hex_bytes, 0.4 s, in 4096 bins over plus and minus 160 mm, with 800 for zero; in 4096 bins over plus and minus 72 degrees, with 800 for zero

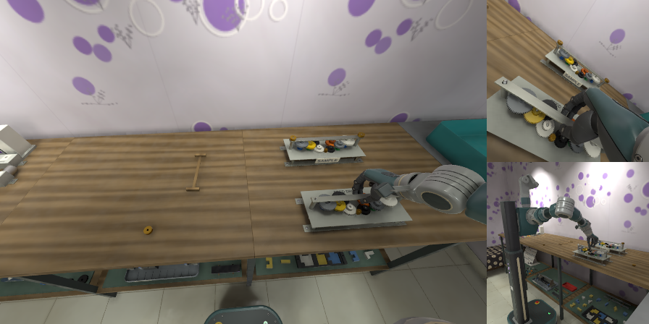R 361 487 296, -4 100 0, -6 0 100, 14, tips 14 32 124, 24 61 126, 6 61 126, -10 43 56, -22 42 51. Base. Camera 589, 0 74 67, 100 0 0

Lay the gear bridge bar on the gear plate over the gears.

7E9806820800800800FFD7FE7BF8167FE81B80780181680B800800800800800800800800800
